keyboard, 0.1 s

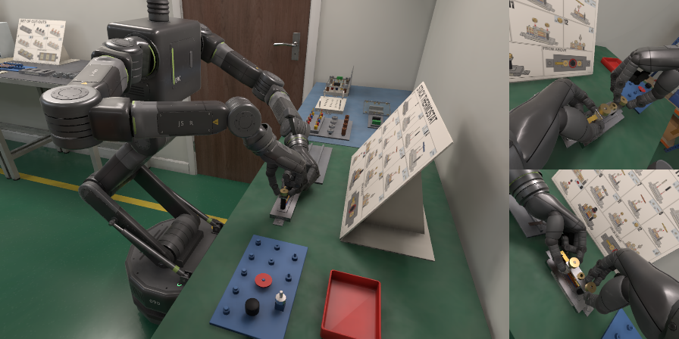R 76 423 643, 0 100 1, 99 0 16, 15, tips 15 29 124, 24 58 126, 6 61 125, -10 40 66, -22 39 59. L 98 457 699, -55 47 -69, -78 0 62, 5, tips 15 -32 124, 16 -61 125, 7 -44 65, -10 -42 57, -21 -41 52. Base. Camera 491, 1 50 87, 100 -1 0

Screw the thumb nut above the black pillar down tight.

R> k1 e9 x2 thumb 0 1 0 index -1 4 0 middle 0 -2 0 L> x5
